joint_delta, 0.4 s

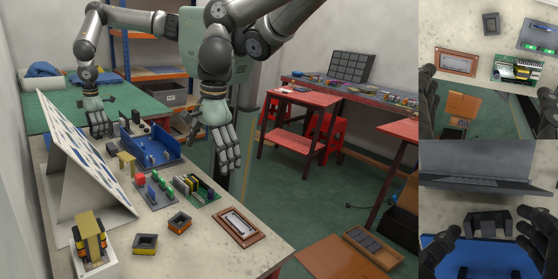R joints 102 49 -124 112 -65 -2 59, 466 -277 40, 0 -1 -100, -2 100 -1, 73, tips 0 -46 145, 23 45 146, 0 45 146, -23 45 146. L joints -27 130 16 124 -56 20 -124, 425 365 190, 0 0 -100, 0 -100 0, 126, tips 0 76 145, 23 -74 147, 0 -74 147, -23 -74 147. Torso joints 726. Base. Camera 823 753 495, -64 -63 -43, -72 69 6

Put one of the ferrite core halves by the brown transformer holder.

R490499498495508493496490t500505500i500495500m500495500r500495500 B500500500
